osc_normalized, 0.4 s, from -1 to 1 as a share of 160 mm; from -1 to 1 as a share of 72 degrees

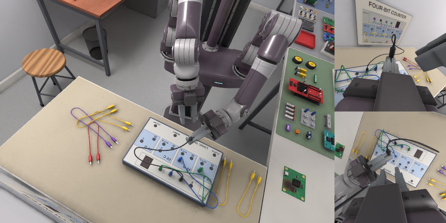R 495 -71 278, 33 27 -91, 37 -92 -14, 27. L 542 -42 222, 69 -69 -22, -68 -72 14, 3. Base. Camera 844 -139 806, -56 -1 -83, -20 97 12

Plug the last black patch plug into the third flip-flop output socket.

[0.116, 0.042, -0.044, 0.003, 0.004, 0.000, 0.43, -0.002, 0.000, 0.001, 0.000, 0.000, 0.000, 0.99, 0.000, 0.000, 0.000]
